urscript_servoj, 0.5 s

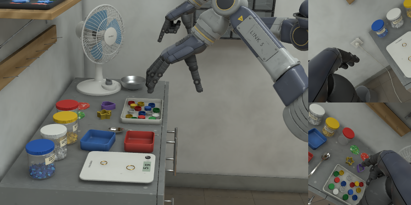R joints 49 89 -53 93 66 -98 34, 539 -250 1139, 0 0 -100, 100 0 0, 71, tips 15 -12 123, 15 105 124, 6 43 75, -10 40 69, -21 39 61. L joints 49 89 -53 93 66 -98 33, 540 254 1139, 0 0 -100, -100 0 0, 96, tips 15 12 123, 21 -106 124, 4 -106 125, -13 -107 122, -28 -104 102. Torso joints 564. Camera 553 1213 1481, 4 -93 -37, -100 -5 2
servoj([0.8573, 1.5567, -0.9262, 1.6267, 1.1571, -1.7061, 0.5991]) # right
rq_move(67) # right
set_thumb([0.015, -0.012, 0.123]) # right
set_index([0.015, 0.105, 0.124]) # right
set_middle([0.006, 0.043, 0.075]) # right
set_ring([-0.010, 0.040, 0.069]) # right
set_little([-0.021, 0.039, 0.061]) # right
servoj([0.8606, 1.5493, -0.9173, 1.6206, 1.1516, -1.7088, 0.5826]) # left
rq_move(0) # left
set_thumb([0.015, 0.012, 0.123]) # left
set_index([0.021, -0.106, 0.124]) # left
set_middle([0.004, -0.106, 0.125]) # left
set_ring([-0.013, -0.107, 0.122]) # left
set_little([-0.028, -0.104, 0.102]) # left
set_torso([0.564])

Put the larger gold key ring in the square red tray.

servoj([0.7055, 1.5122, -0.9918, 1.6052, 1.0767, -1.6505, 0.6959]) # right
rq_move(168) # right
set_thumb([0.015, 0.015, 0.109]) # right
set_index([0.015, 0.078, 0.108]) # right
set_middle([0.006, 0.043, 0.074]) # right
set_ring([-0.010, 0.040, 0.066]) # right
set_little([-0.021, 0.039, 0.060]) # right
